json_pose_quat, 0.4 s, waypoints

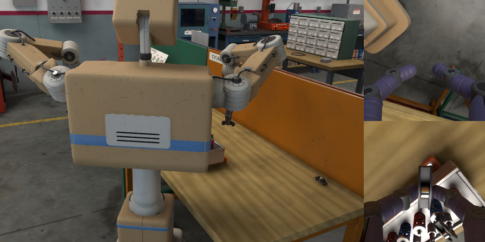R 418 -296 197, -1 -1 -100, -97 23 1, 10, tips 0 -13 146, 0 14 146. L 285 351 201, 0 0 -100, 57 83 0, 18, tips 0 18 146, 0 -17 146. Base. Camera -1005 -193 750, 93 7 -37, 9 -100 3
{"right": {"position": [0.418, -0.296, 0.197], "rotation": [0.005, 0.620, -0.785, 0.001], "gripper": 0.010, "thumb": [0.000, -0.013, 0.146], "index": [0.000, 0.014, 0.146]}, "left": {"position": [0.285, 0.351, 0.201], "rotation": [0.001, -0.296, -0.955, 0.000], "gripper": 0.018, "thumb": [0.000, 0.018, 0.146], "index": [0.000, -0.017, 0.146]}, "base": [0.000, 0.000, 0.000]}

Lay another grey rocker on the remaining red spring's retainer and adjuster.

{"right": {"position": [0.437, -0.193, 0.197], "rotation": [0.003, 0.806, -0.591, 0.001], "gripper": 0.000, "thumb": [0.000, 0.000, 0.140], "index": [0.000, -0.006, 0.138]}, "left": {"position": [0.285, 0.352, 0.201], "thumb": [0.000, 0.017, 0.145]}}
